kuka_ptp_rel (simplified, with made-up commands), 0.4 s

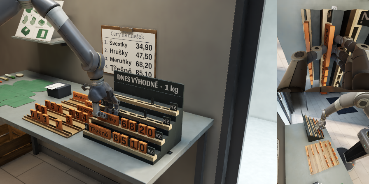R joints 5 50 -34 101 46 46 -100, 592 -277 969, 20 4 -98, 95 24 20, 8, tips 0 0 170, 30 39 178, 0 31 179, -30 37 178. Torso joints 902. Camera -56 -1275 1517, 61 71 -34, 76 -65 0

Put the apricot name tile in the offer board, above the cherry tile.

PTP_REL {A1 -0.08, A2 -0.05, A3 -0.01, A4 0.06, A5 0.00, A6 -0.07, A7 0.07}
GRIP(9.6)
SET_thumb({thumb_x 0.0, thumb_y -6.8, thumb_z 3.8})
SET_middle({middle_x 0.0, middle_y 7.5, middle_z 0.9})
